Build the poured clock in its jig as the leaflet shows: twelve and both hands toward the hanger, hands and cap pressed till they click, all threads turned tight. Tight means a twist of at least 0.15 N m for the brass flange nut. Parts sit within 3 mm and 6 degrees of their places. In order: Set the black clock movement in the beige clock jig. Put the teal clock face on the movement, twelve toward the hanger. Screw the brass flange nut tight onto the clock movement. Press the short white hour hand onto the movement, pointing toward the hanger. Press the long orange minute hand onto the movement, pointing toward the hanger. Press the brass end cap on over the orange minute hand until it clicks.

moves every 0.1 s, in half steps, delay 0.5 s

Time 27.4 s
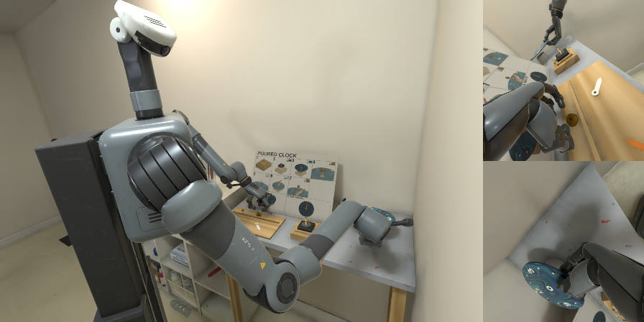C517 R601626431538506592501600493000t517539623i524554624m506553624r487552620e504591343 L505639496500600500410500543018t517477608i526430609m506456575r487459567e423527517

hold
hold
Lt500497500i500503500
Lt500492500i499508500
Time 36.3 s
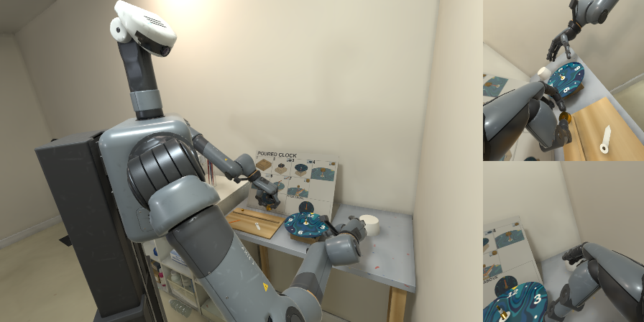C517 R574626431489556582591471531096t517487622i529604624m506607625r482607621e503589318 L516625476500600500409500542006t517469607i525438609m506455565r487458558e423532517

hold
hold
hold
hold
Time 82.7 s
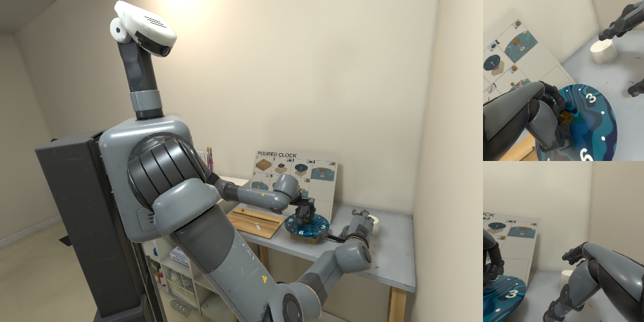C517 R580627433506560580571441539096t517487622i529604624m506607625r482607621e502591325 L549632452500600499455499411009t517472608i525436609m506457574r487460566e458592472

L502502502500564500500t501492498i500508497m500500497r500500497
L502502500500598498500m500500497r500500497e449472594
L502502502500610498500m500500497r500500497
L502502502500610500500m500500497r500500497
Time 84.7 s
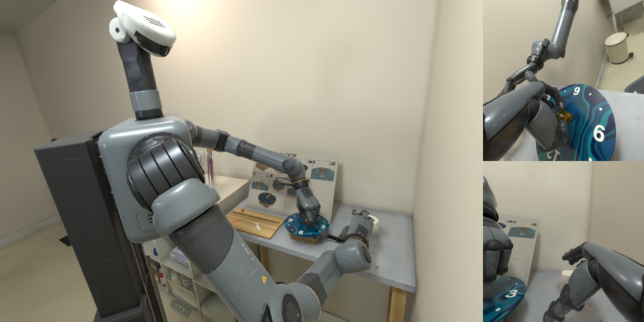C517 R580627433506560580571441539096t517487622i529604624m506607625r482607621e502591325 L550632451500600501486499599007t517470607i525438608m506455563r487458557e473553504

L498504498502612500500
L498504498502610500500
L498504500502606500500t501494498i499507497r500499500e534488453
L498504500502574502500t501497499i500503499
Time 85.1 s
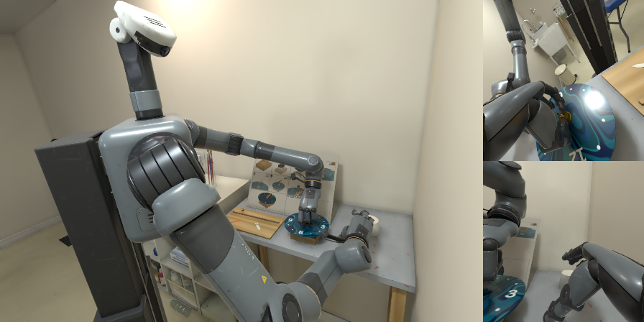C517 R580627433506560580571441539096t517487622i529604624m506607625r482607621e502591325 L550632451501600499562500578007t517470607i525438608m506455563r487458557e489554490

Lt500501500i500499500r500501500
L500504498500506500500r500501500
Lt499502500i500498500
Lt499503501i500498500
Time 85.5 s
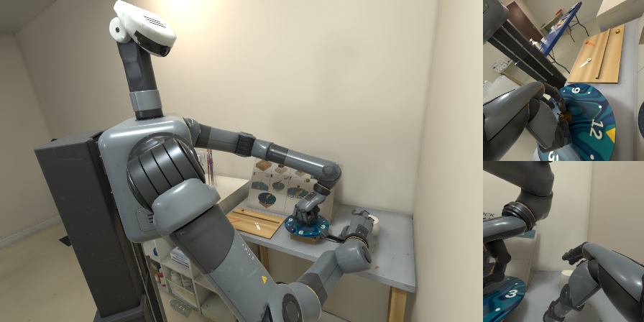C517 R580627433506560580571441539096t517487622i529604624m506607625r482607621e502591325 L549632451501600499600499509007t517470607i525438608m506455563r486458557e498552478

L500500500t500504500i500497500
hold
Lt500501500i500498500m500501505r500501504
Lt500500501m500502507r500501505
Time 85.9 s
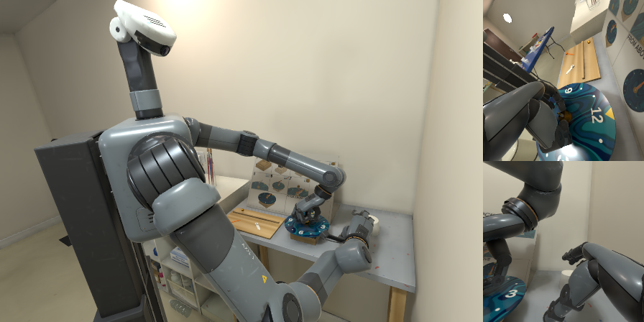C517 R580627433505560580571441539096t517487622i529604624m506607625r482607621e502591325 L549632451500600499600500495009t517472607i525437608m506455563r487458557e499551476

Li500499501m500501507r500500507
Lm500499506r500500506
Lm500499504r500501504
Lm500499503r500501502
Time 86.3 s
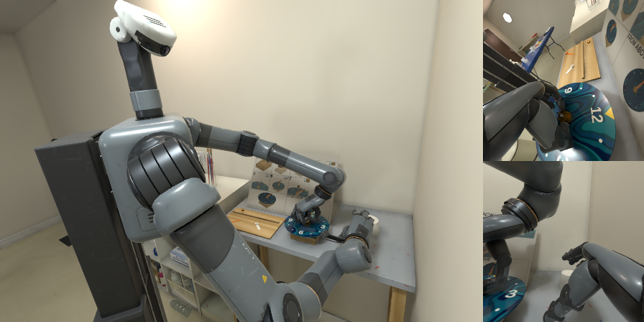C517 R581627433505560580571441539096t517487622i529604624m506607625r482607621e502591325 L549632451500600500600500495014t517475607i526434608m506456565r487459558e499551476

Lr500500501
Lm500500501r500500501
hold
hold
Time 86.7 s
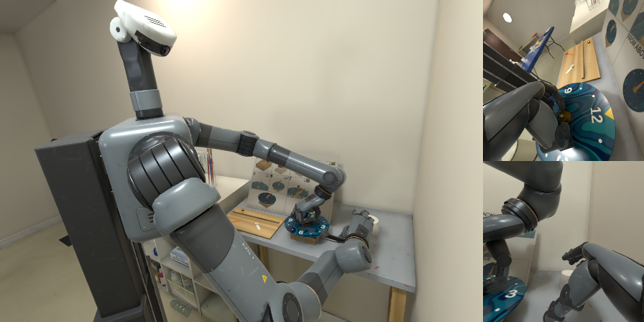C517 R581627433505560580571441539096t517487622i529604624m506607625r482607621e502591325 L549632451500600500600500495014t517475608i526433609m506456573r487459565e499551476

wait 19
L500500500500492500500
L500498500500456500500
L500498500500414500500
L500500502500394502500e468508547
L502500504498390502500
L502498502498390500500
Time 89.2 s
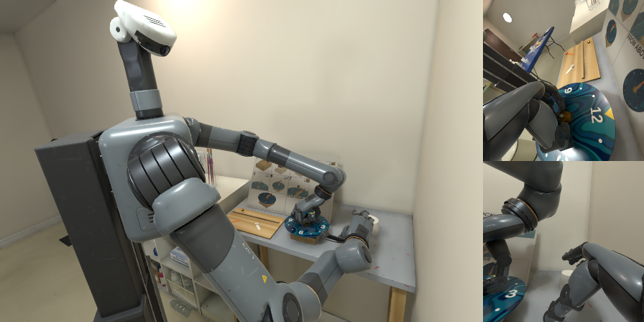C517 R580627433505560580571441539096t517487622i529604624m506607625r482607621e502591325 L549632451500600500600500497014t517475608i526433609m506456575r487460567e499552476

L502498502498390500500e429504576
L500498502498390500500
L500500502498390500500
L500500502498394500500e420488559
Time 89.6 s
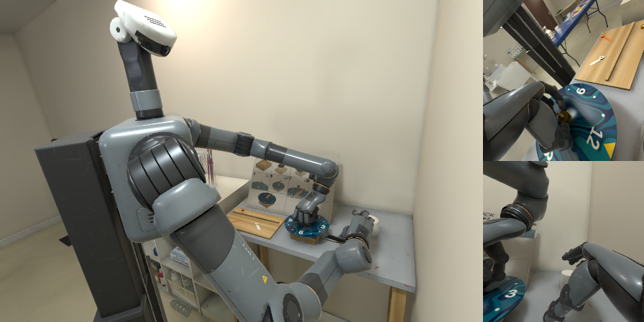C517 R581628433505560580571441539096t517487622i529604624m506607625r482607621e502591325 L550632451500600501577500563014t517475608i526433609m506456575r487460567e493553485

L500500502498398498500
L498500500498406498500
L496500498498414500500e435516522
L498498498498418498500e428556504
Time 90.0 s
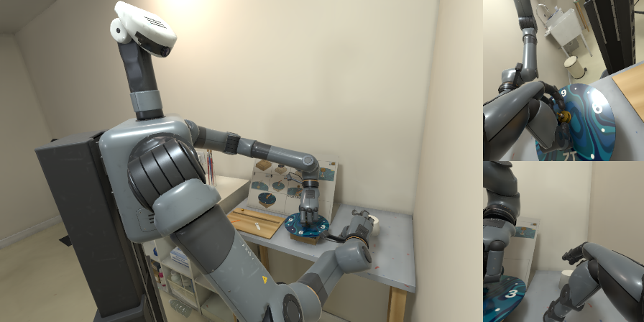C517 R580627433505560580571441539096t517487622i529604624m506607625r482607621e502591325 L550633451500600501507499600014t517475608i526433609m506456575r487460567e477554500

L498500498498416498500
L498500498498414498500e437582474
L498498500500406498500
L498500502502396498500
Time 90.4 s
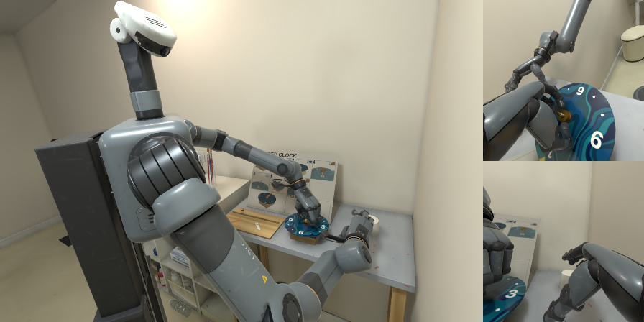C517 R580627433505560580571441539096t517487622i529604624m506607625r482607621e502591325 L550633452499600501440498580014t517475608i526433609m506456575r487460567e463553508

L498500500502390498500
L498500500500390498500e505580414
L498500500500388500500
L498500500502388500500t501499500i500501500
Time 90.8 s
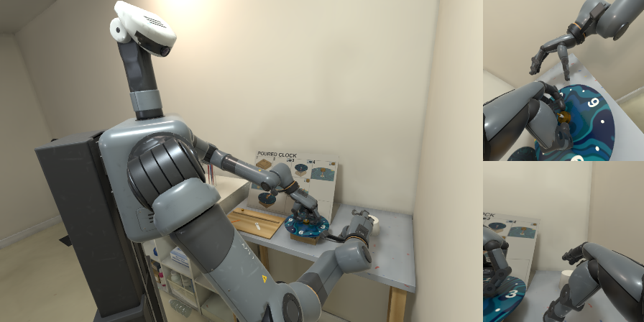C517 R580627433505560580571441539096t517487622i529604624m506607625r482607621e502591325 L549633452499600500404499528014t517475608i526433609m506456575r487460567e450570503

L498500498502390502500t501495500i500505500e553544398
L498500494502390502500
L498500494502418502500t500499500i500505500
L498500496502464502500t501499499i500501499m500500499r500500499
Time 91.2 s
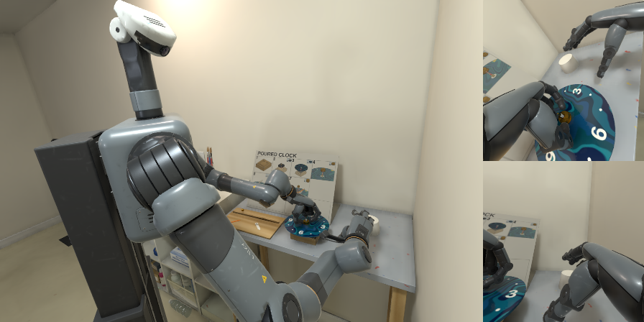C517 R580627433506560580571441539096t517487622i529604624m506607625r482607621e502591325 L549632452500600498414499449014t517475608i526433609m506456575r487460567e449587486

Lt501496498i500504497m500500497r500500497
Lt501493497i500506496
L500500500502528500500t500497499i500502499m500500497r500500497
L502500500502572498500t500497499i500503499m500500497r500500497e462486573
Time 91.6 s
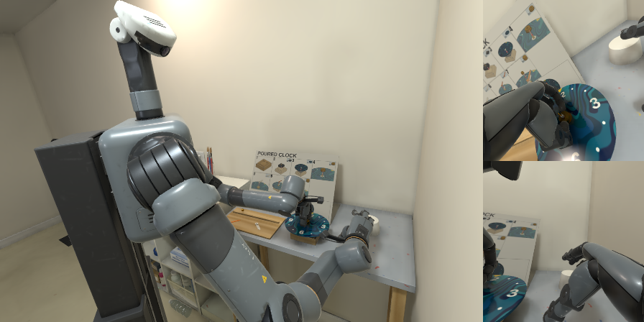C517 R581627433506560580571441539096t517487622i529604624m506607625r482607621e502591325 L549632451500600499471499404009t517472608i525437610m506456575r487460567e460594466

L502500502500600498500t500496499i500504499m500500497r500500497
L500500504500608500500t500495499m500500497r500500497
L500502504500612500500t500494498i499505498m500500497r500500497e455448603
L500502502500612500500m500500497
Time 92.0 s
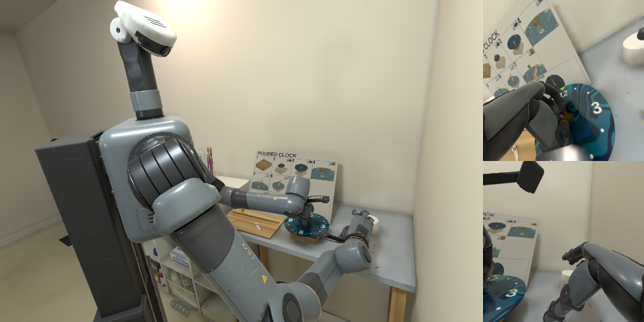C517 R580627433505560580571441539096t517487622i529604624m506607625r482607621e502591325 L549632451500600500467500406008t517471607i525438608m506456572r487460564e459594466

L502502502500610500500t500493498i499506497m500500497r500499498e485422592
L502502500498610500500t500492497i499507496m500500497
L502502500498606500500m500499498r500499499
L502502502498596498500r500499499
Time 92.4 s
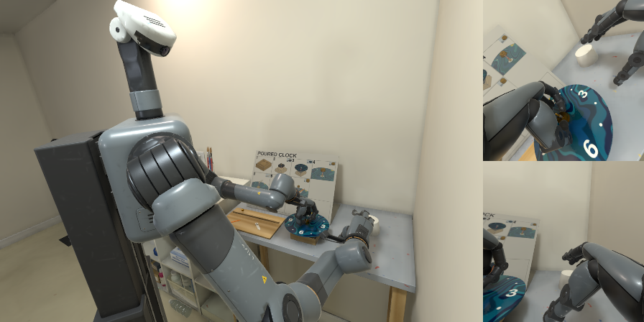C517 R580627433506560580571441539096t517487622i529604624m506607625r482607621e502591325 L549633451500600501410500456007t518471607i525439608m506456568r487460560e450586487

L504502502498588500500t502492498m500499499r500499499
L504502502500584500500
L504502502500582500500
L504502502500586500500
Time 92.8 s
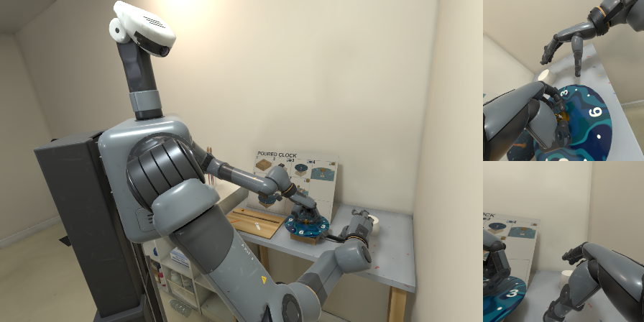C517 R580627433506560580571441539096t517487622i529604624m506607625r482607621e502591325 L549633451499600501406499535007t516471607i525439608m506456564r487459558e451568504

L504502500500596500500
L502500498498604500500
L502500496498608502500
L502502494500608502500
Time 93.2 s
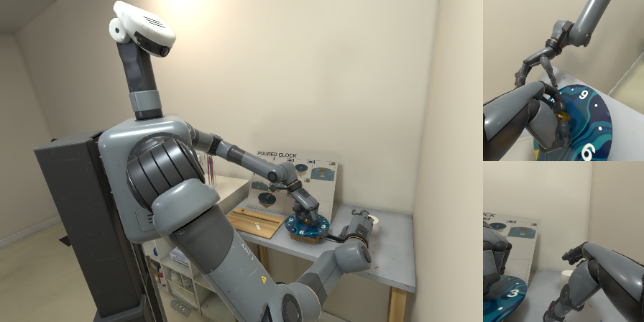C517 R580627433506560580571441539096t517487622i529604624m506607625r482607621e502591325 L549633451500600501445499583007t518471607i525438608m506455563r487458557e463554508

L500502494500610500500
L500502494500612500500e577492422
L498502494502612500500
L498502494502612500500
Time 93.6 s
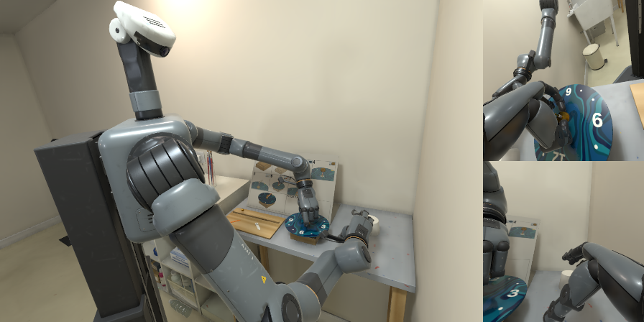C517 R580627433506560580571441539096t517487622i529604624m506607625r482607621e502591325 L549633452500600500516500599007t518470607i525438608m506455563r487458557e478555499

L498502494502612500500e538488445
L496502494502594500500t500495498i500505498
L496502494502552502500t500499500i500501500
Lt500501500i500499500
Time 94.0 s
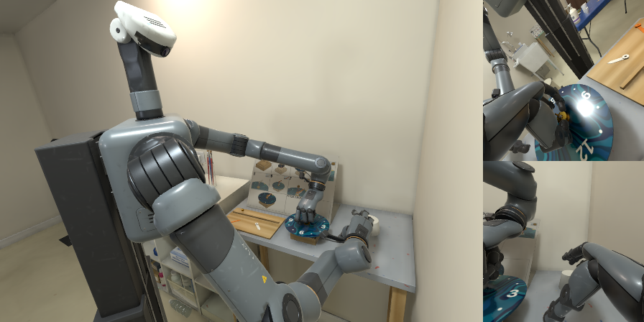C517 R580627433506560580571441539096t517487622i529604624m506607625r482607621e502591325 L549633452501600500583500556007t518470607i525438608m506455563r486458557e493554484

L498502496500502500500t500502500i500498500
Lt499502501i500498500
Lt499503501i500497500
Lt500503501
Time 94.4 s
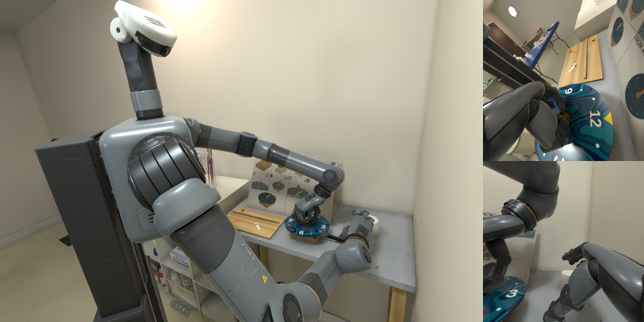C517 R581627433506560580571441539096t517487622i529604624m506607625r482607621e502591325 L549632451500600500600500496008t518471607i525438608m506455563r487458557e499552476

Lt500502499i500498500m500500501
Lt500500499i500498500m500501505r500501505
Lm500500506r500502506
Lm500500506r500502507
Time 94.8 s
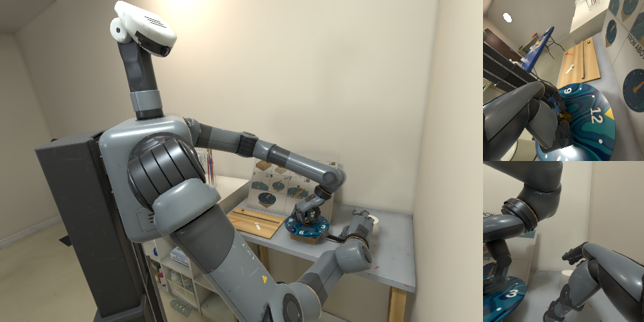C517 R581627433506560580571441539096t517487622i529604624m506607625r482607621e502591325 L549633451500600500600500495012t518473608i526436608m506455563r487458557e499552476

Lm500500506r500501505
Li500500501
Lm500501503r500500502
Lm500501502
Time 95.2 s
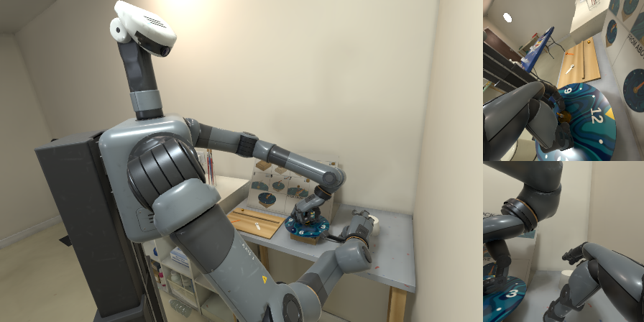C517 R580627433506560580571441539096t517487622i529604624m506607625r482607621e502591325 L549633451500600500600500495014t518475607i526433608m506455568r487459561e499553476

hold
hold
hold
hold
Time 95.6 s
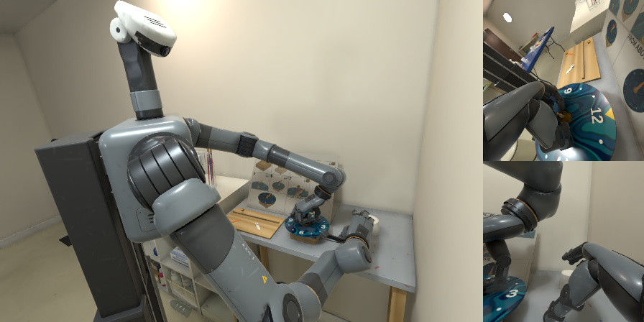C517 R580627433505560580571441539096t517487622i529604624m506607625r482607621e502591325 L549633451500600500600500495013t518475607i526433609m506457575r487460566e499553476

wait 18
L500498500500456500500
L502496500500410500500
L504498502498390500500e468506547
L502500502498390500500
L502498502498390500500
L502498502498390500500e430508574
L502498502498388500500
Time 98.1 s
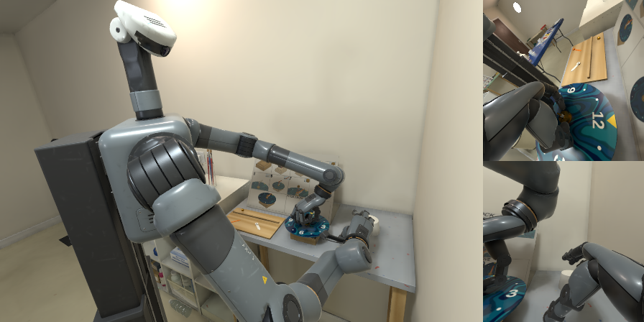C517 R581627433505560580571441539096t517487622i529604624m506607625r482607621e502591325 L549632450500600501596499527013t518475607i526433609m506457575r487460566e497554479

L500498502498388500500
L500498504498392500500e418488561
L500500504498394500500
L500500500498402498500
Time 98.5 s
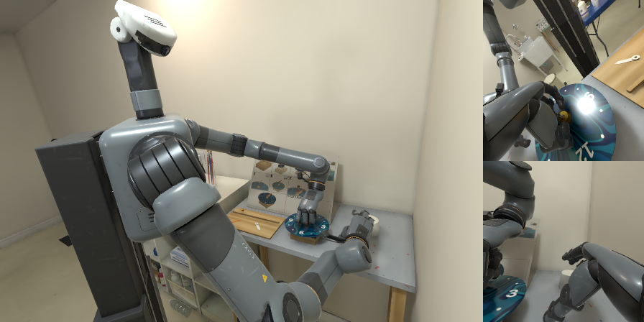C517 R580628433505560580571441539096t517487622i529604624m506607625r482607621e502591325 L550633451500600501546499589013t518475607i526433609m506457575r487460566e485555493

L498498496496412498500e429526518
L498498498496416498500e422566497
L498498500498414498500
L498498500500412498500
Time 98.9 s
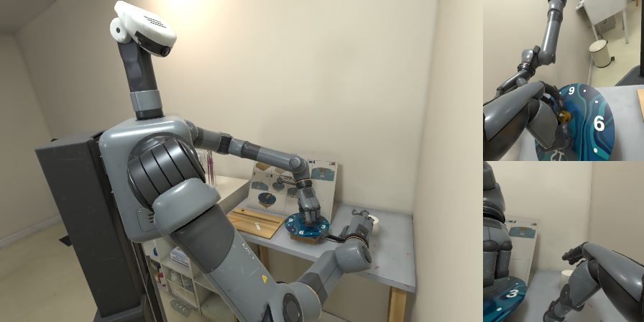C517 R580627433505560580571441539096t517487622i529604624m506607625r482607621e502591325 L550633452499600502468498595013t518475607i526433609m506457575r487460566e469553506

L500498500500402498500
L500500502502394498500
L500500502502390498500
L498500502502388498500
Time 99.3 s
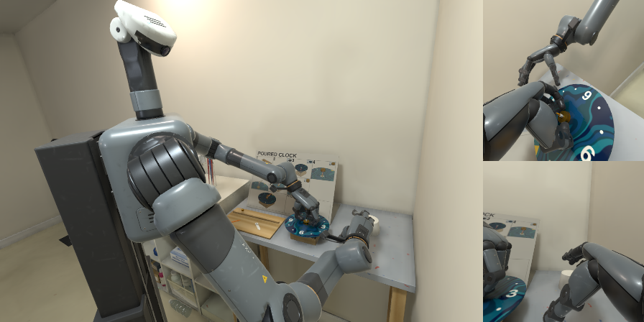C517 R580627433505560580571441539096t517487622i529604624m506607625r482607621e502591325 L549633452498600500417499556013t518475607i526433609m506457575r487460566e454563506

L498500500502388500500
L498500498502388500500t500499501i500502500e543552399
L498500498502390500500t500496501i500505500
L498500496502394502500t500496500i500505499
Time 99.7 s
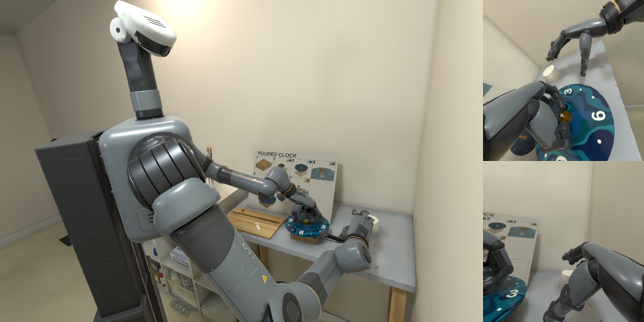C517 R580627433505560580571441539096t517487622i529604624m506607625r482607621e502591325 L549633452499600499401499484013t518475607i526433609m506457575r487460566e447582493

L498500496502426502500t500501500i500501500
L500498496502468500500t501499499i500502499m500500499
Lt501495498i500505497m500500497r500500497
L498498502500504500500i500504497
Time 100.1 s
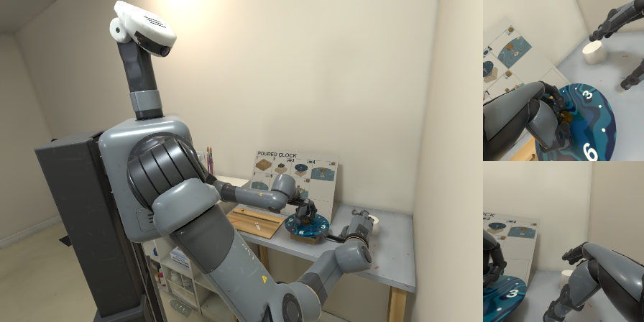C517 R580627433506560580571441539096t517487622i529604624m506607625r482607621e502591325 L549633452500600499445499417011t517474608i526435609m506457575r487460566e454594472

L500500502500538500500i500503499m500500497r500500497e481494541
L502500502502580500500m500500497r500500497
L500502502502604500500t500496499i500504499m500500497r500500497
L500502502500610500500t500495498i500505498m500500497r500500497e447460604
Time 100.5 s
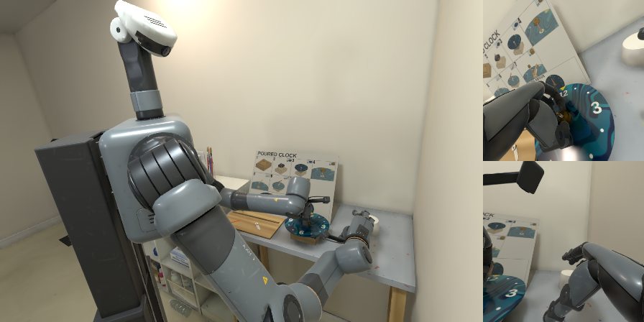C517 R581628433505560580571441539096t517487622i529604624m506607625r482607621e502591325 L549632451500600500475500403008t518472607i525438608m506456574r487460566e460595462

L500502502498610500500t500494498i499506498m500500497r500500497
L502502502498610500500t500493498i499507497m500500497
L502502500500612498500t501492497i500508496m500500497r500499498e489424594
L502500500500612498500
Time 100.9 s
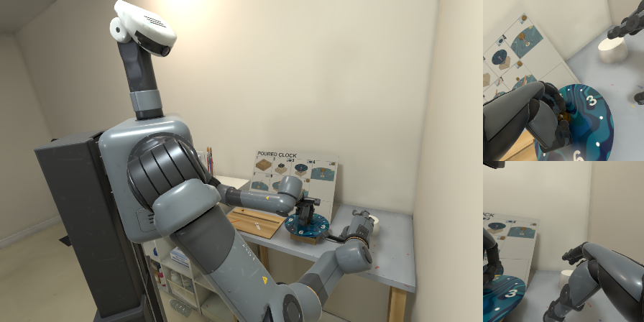C517 R580627433505560580571441539096t517487622i529604624m506607625r482607621e502591325 L549633451500600501432500426008t518471607i525438608m506456570r487460561e453593475

L502500500498604500500m500499498r500499499
L504500502498596500500t501492497r500499499
L504500502498590500500
L504500502500586500500
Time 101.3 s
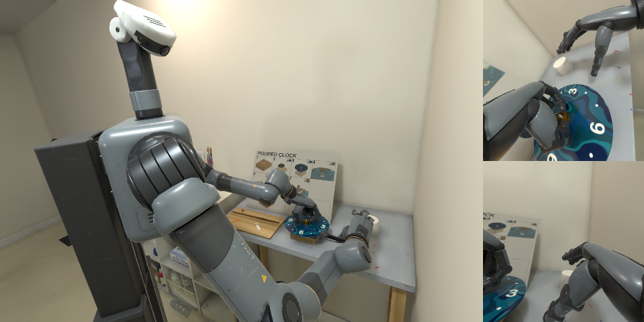C517 R580627433506560580571441539096t517487622i529604624m506607625r482607621e502591325 L549633451499600501400499499007t517471607i525439608m506456566r487460558e447579496

L504500502500586500500r500499499
L504500500498592500500
L504500498498600500500
L504500496498606500500
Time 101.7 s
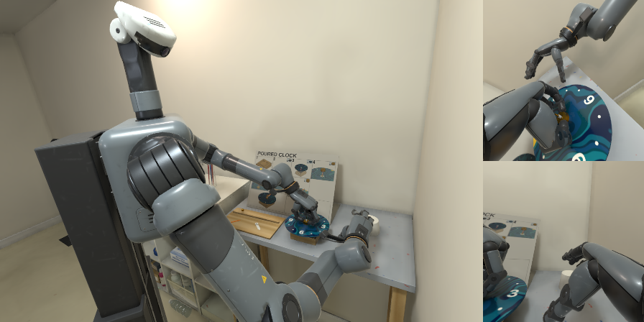C517 R580627433506560580571441539096t517487622i529604624m506607625r482607621e502591325 L549633451500600501425499566007t517471607i525439608m506455564r487458557e457560507

L504500496500610500500
L502500494500612500500
L502500494500610500500
L500500492500610500500
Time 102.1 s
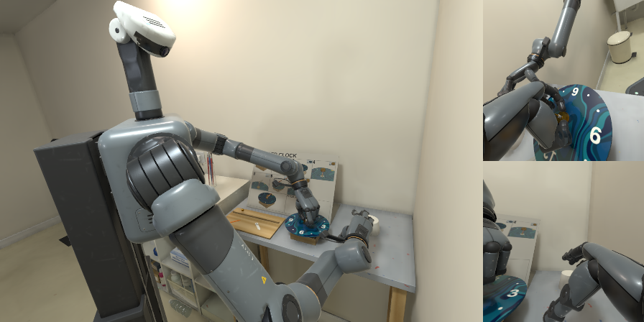C517 R580627433506560580571441539096t517487622i529604624m506607625r482607621e502591325 L549633452500600501484499599007t517471607i525439608m506455564r486457556e470556504

L500500492502612500500e564484426
L500500494502612500500e552482436
L498500492502610500500i500506497
L498500492502578500500t500497499i500503499
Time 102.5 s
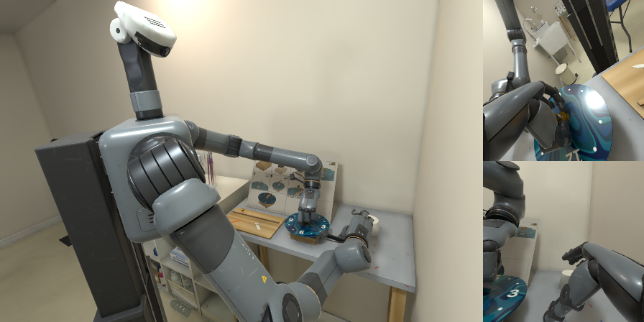C517 R580627433506560580571441539096t517487622i529604624m506607625r482607621e502591325 L549633452501600500561500580007t518471607i525439608m506455564r486457556e487556490

L498500492500534502500t500501500i500499500
hold
L498502494500502500500t499502500i500498500
Lt499503500i500498500
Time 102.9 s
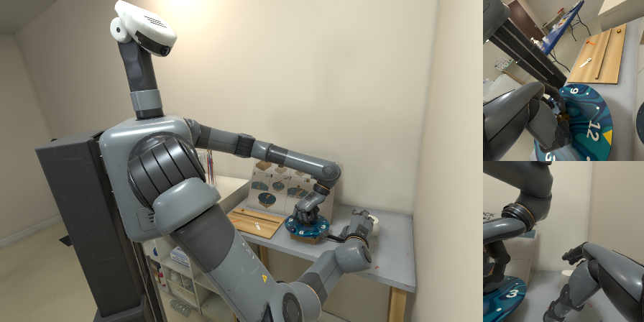C517 R581628433505560580571441539096t517487622i529604624m506607625r482607621e502591325 L549632452501600500599500510007t518471607i525439608m506455564r486457556e497554478

L498500500t499504501i500497500
Lt500502500
Li500497500m500501505r500502504
Lm500501507r500501505
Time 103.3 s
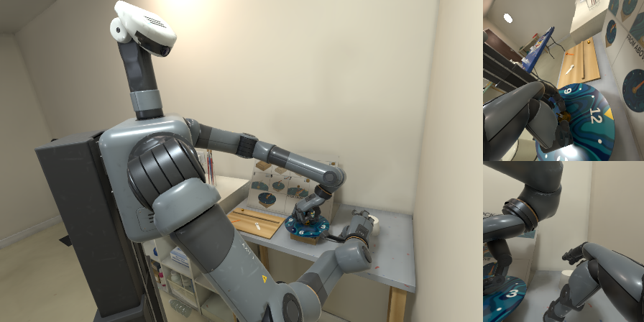C517 R581627433506560580571441539096t517487622i529604624m506607625r482607621e502591325 L549633451500600499600500495009t518472607i525437608m506455564r486457556e499553476

Lm500501507r500500506
Lt500500501m500500506r500501506
Lr500501505
hold
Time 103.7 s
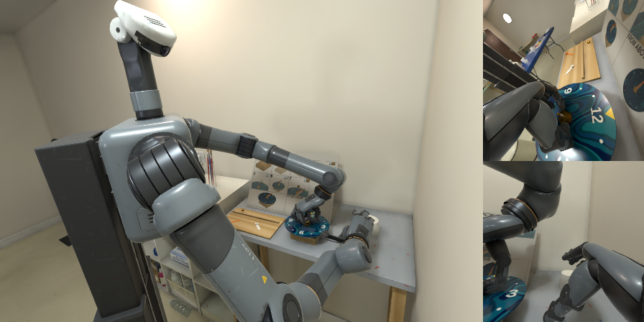C517 R580627433506560580571441539096t517487622i529604624m506607625r482607621e502591325 L549633451500600500600500495014t517475607i526434608m506456565r487458557e498554476

Lm500500501
Lr500500501
hold
hold
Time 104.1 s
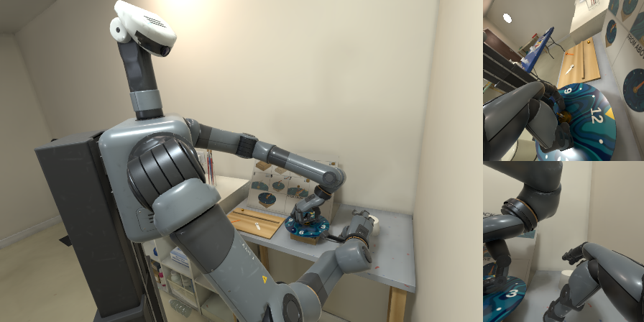C517 R581627433506560580571441539096t517487622i529604624m506607625r482607621e502591325 L549633451500600500600500495014t517475608i526433608m506457574r487460565e498553476

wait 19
L502498500500454500500
L502498498500408500500e481506529
L502500502500392500500
L502498502498390500500
L502498504498388500500e440510570
L502498502498390502500
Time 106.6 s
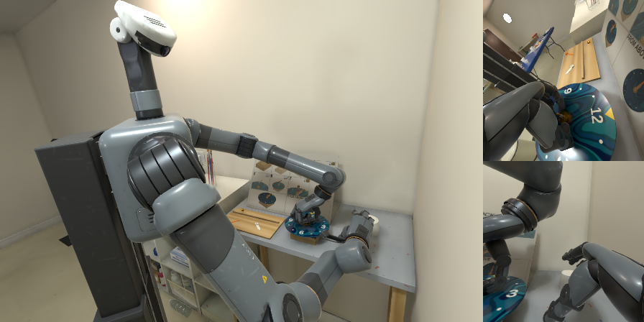C517 R580627433506560580571441539096t517487622i529604624m506607625r482607621e502591325 L549632450500600500600500508014t517475608i526433608m506457574r487460567e498554477

L500498502498390500500
L500500502498390500500e414500569
L500500504498392500500
L500500504498394500500
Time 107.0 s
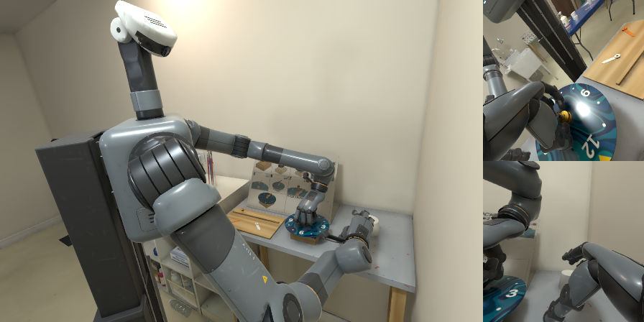C517 R581627433505560580571441539096t517487622i529604624m506607625r482607621e502591325 L550632451500600501563499578014t517475608i526433608m506457574r487460567e488556489

L498498502498402498500
L498498498498408498500e423532515
L498498498498410498500e418572491
L498500500498410498500
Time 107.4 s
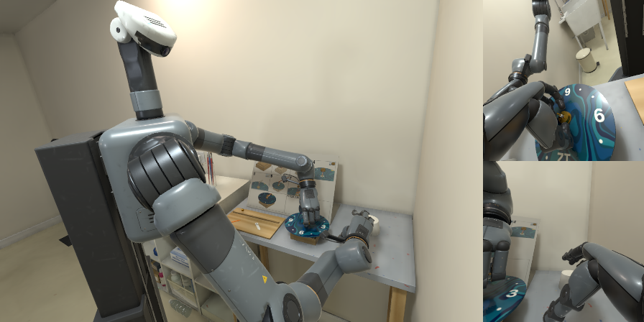C517 R580627433505560580571441539096t517487622i529604624m506607625r482607621e502591325 L550633451499600501487498599014t517475608i526433608m506457574r487460567e472556503

L498500502500406498500
L498500500500400498500
L498500500500394498500
L498500502502390498500
